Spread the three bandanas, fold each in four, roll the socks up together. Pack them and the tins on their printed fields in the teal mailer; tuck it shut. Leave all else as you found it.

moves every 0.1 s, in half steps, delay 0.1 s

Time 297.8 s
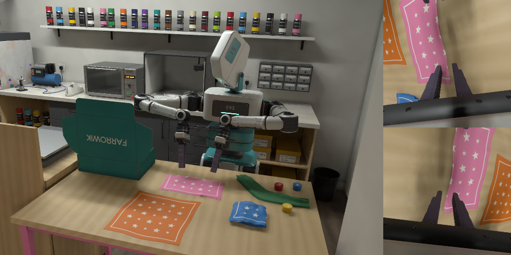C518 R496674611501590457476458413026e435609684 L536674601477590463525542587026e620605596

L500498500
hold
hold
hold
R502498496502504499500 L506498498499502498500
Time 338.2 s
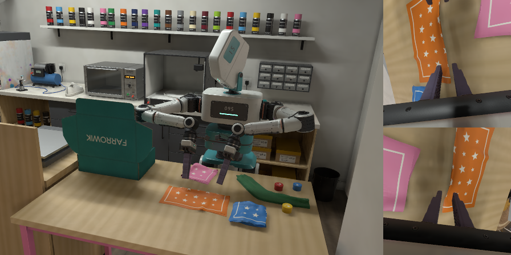C518 R501674582493588452476452416026e442616653 L541674570469586460523548585026e635601587

L500498500
hold
hold
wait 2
R500498497503504500500 L509498498499504496500
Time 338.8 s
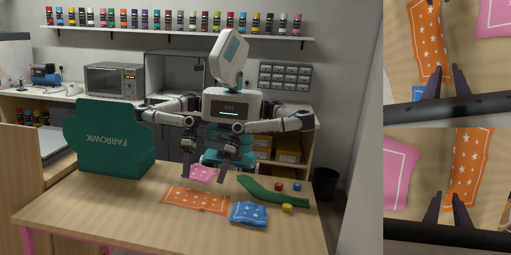C518 R502673582493588453476453415026e442616653 L541673571469587461523547585026e635599587

R502496493504508499503 L519496495500510493503
R504496489505514496500 L530492493501514492500
R506496488507520492507 L540490492501516489504
R508494484508524491500 L546488490500520487500
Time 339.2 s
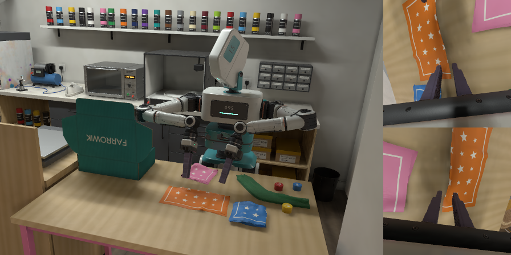C518 R502673581491589456470456416026e444615650 L545672570470588463531546584029e638598588

R507492482508526491503 L550488490502522486500
R507492482508526491500 L554486489503524485500
R508492481508526491503 L556484487502524483504
R508494481508526491500 L556486487502524483500
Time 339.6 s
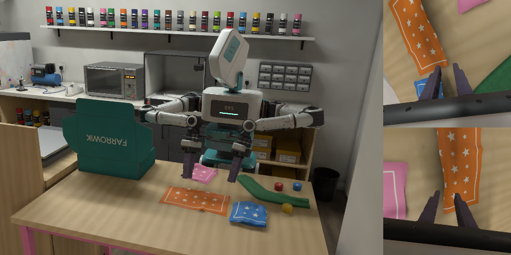C518 R503671577490593464451464420036e449615644 L556669568474591469549540577030e647595591

R508494484507528490504 L556486487502524483500
R509492483507528490500 L554486489502524483500
R508492481510526490503 L557486489502524483504e525486516
R508494481510526490500 L556484487502524483500
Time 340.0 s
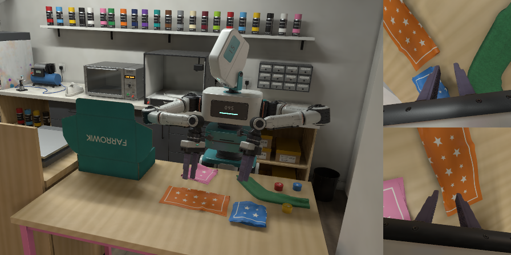C518 R505670573491596472433473431043e454614639 L568666565480595475567532567034e655594594

R509494483507528490503 L556486487502524483500
R509494483507528492500 L557486489502524483500
R509496483507528492500 L557488489502526486503
R508500481507528492500 L557492489503526488500
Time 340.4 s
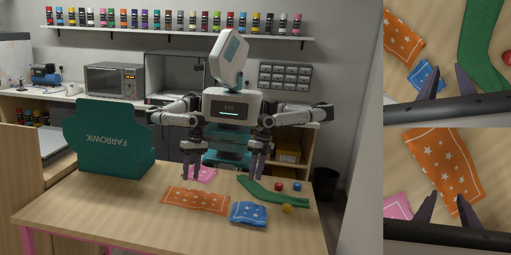C518 R507669569493598481418483445049e459614634 L581663562487597480581522554038e661592598

R507504482505528494503 L558496491504526489500
R508508484505528494500 L558500491504528489500
R509510483505528496500 L557502492504530492503
R508512481505530496500 L558504491505530494500
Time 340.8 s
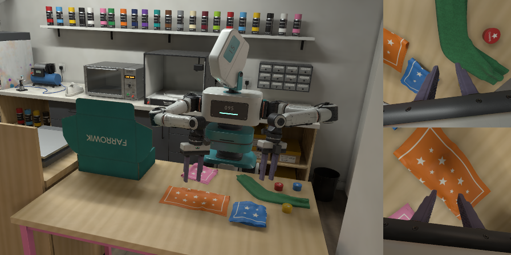C518 R509669565495599487407490464052e465614631 L593662560491598484592514536041e667593602

R507512482505530496500 L560504492507528492500
R507512482505528496500 L558504493507528492500e522502519
R507510482505528496503 L558502491505530494503
R509510483505530496500 L560502492505530494500
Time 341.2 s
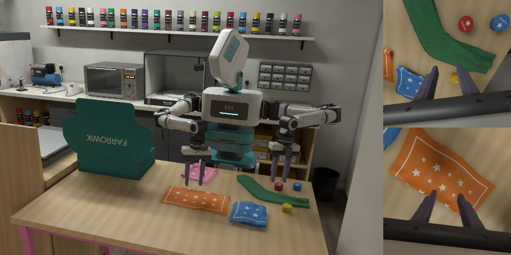C518 R511672561496600492401494485052e471615627 L606662559493599491599508515044e673595606

R509512483503530498505 L560504492504530492500
R507512482503528498500 L560504492504528492500
R507510482505528496500 L557502492505528494503
R508510484505526496500 L552502493505526494500
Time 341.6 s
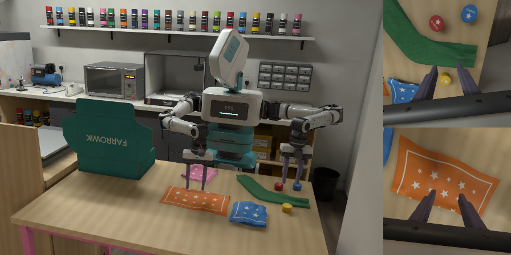C518 R513674557497600497400497507057e478615624 L619663557496600495600503493047e678597610

R507508487502522496500 L545504493505522494500
R504506489500516497500 L534502494504518495500
R504504492502512499500 L523500497502512496500
L512500499
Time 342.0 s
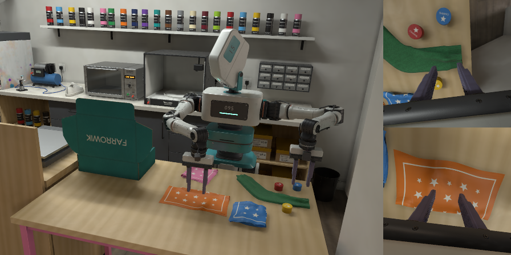C518 R514676554499600500403499524057e483616622 L629664555500600500597500475050e679598612

hold
L500500500
hold
R500502500
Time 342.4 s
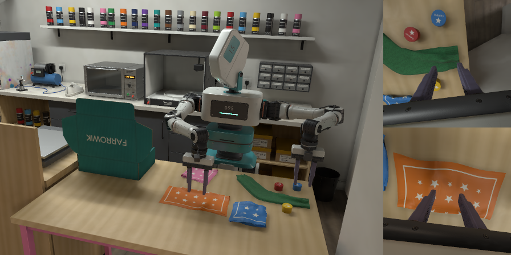C518 R514676554500600501404499527057e484615622 L631664555500600500596500473050e680599612

R497510500
R496520498500502500500
R493528498
R494532499497502500500
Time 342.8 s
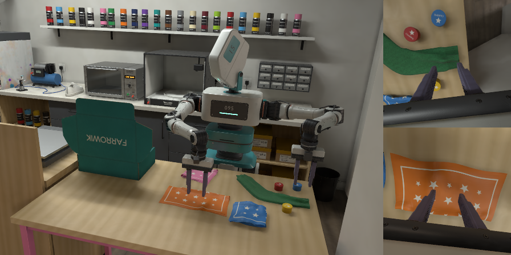C518 R514679554500600501404500528057e484616622 L631664555500600500596500473050e680599612

R494530499
R497524500
R500516500
R502510499
